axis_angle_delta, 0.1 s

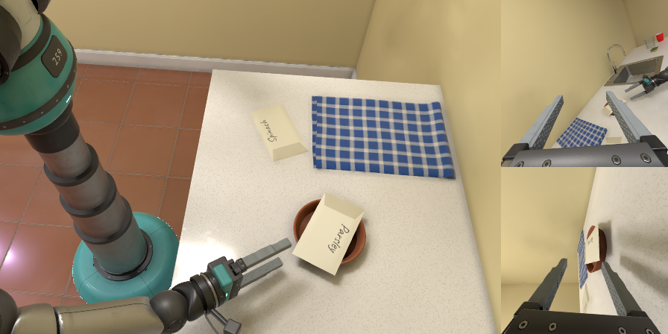R 486 -206 70, 79 59 -17, -13 -11 -99, 64. L 343 200 394, 71 -70 -7, -67 -63 -40, 80. Camera 448 -529 829, -4 56 -83, 100 9 1

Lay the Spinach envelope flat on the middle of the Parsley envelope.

right position: -1.5 1.0 2.3; rotation: -0.69 0.68 0.25 7.3; gripper: 5.9
left position: 0.0 0.0 0.0
